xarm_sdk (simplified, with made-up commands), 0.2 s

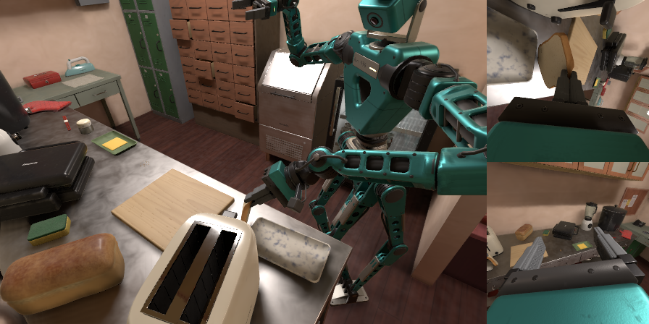R 448 -293 489, 93 36 -7, 37 -89 26, 94. L 503 308 123, 78 -18 -60, 53 -31 79, 5. Camera 541 773 589, -4 -80 -59, -99 10 -6
right.set_servo_cartesian([447.5, -292.9, 489.2, 104.9, -74.2, 97.0])
right.set_gripper_position(850)
left.set_servo_cartesian([503.1, 307.7, 122.6, 127.3, -8.3, 70.5])
left.set_gripper_position(48)

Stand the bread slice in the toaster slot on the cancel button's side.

right.set_servo_cartesian([447.3, -293.1, 489.3, 104.9, -74.2, 97.0])
left.set_servo_cartesian([501.2, 301.6, 168.5, 133.8, -13.2, 71.8])
left.set_gripper_position(64)
